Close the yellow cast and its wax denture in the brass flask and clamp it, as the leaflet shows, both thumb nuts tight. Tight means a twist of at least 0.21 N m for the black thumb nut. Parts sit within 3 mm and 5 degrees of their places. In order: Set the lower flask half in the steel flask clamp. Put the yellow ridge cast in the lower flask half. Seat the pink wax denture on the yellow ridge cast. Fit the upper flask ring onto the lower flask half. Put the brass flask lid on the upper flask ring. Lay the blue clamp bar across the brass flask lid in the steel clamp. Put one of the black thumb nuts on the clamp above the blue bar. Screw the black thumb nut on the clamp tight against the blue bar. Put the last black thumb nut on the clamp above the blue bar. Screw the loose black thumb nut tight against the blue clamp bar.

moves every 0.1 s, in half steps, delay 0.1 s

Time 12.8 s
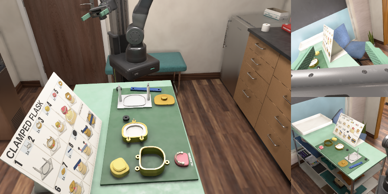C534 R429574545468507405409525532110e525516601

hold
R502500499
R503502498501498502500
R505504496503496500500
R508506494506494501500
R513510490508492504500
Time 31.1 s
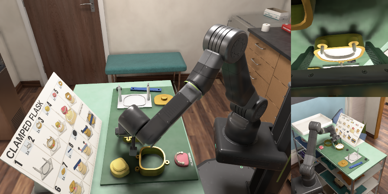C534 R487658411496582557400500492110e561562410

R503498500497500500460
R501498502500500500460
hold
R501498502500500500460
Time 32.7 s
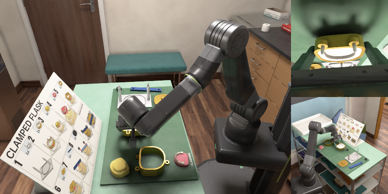C534 R487651421496583556400500493104e564558416

R499466602503502500500
R499480610
R499488612503502500500
R499496612
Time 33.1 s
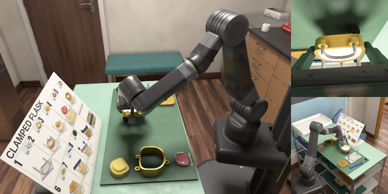C534 R486647444497583556400500494104e566554427

R499502610503504500500
R499508600
R498512582
R499514551500500500500
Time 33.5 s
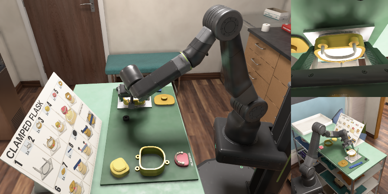C534 R485650466498582557400500496104e564553436

R501514524
R502506509
hold
R502494499
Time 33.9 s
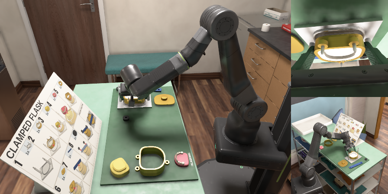C534 R485652469498583556400500496104e563554437

hold
R502494499503500500500
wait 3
R503498500
R501500502
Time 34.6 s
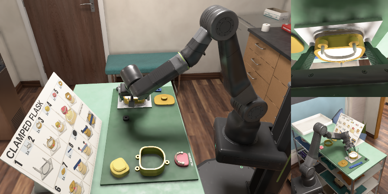C534 R485652469498583556400500496104e563554437

R501504502503502500500
R503506500
R503508498
R502506499
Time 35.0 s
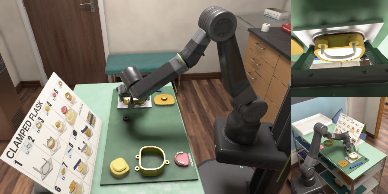C534 R485655469498582557400500497104e561555436

hold
hold
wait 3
R504502502498500501510
hold
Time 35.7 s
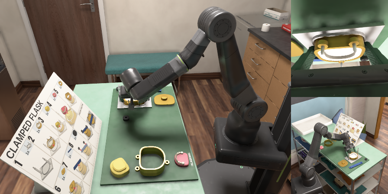C534 R485655469498582557400500496105e561555436

hold
R501502502
R502494499500498500500
R502480493500496500500
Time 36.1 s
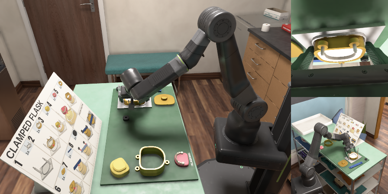C534 R485656469498582557400500496110e561555436

R500466477500486500500
R497454457500472500500
R495454435501458502478
R493462417501444502500
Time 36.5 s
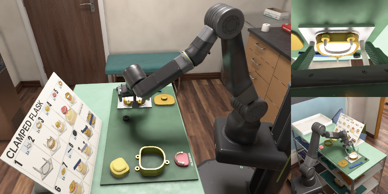C534 R484646458483582555404500471110e569551434

R492474405500434500500
R491486401500432500500
R493494399500432500500
R494498398498432501500
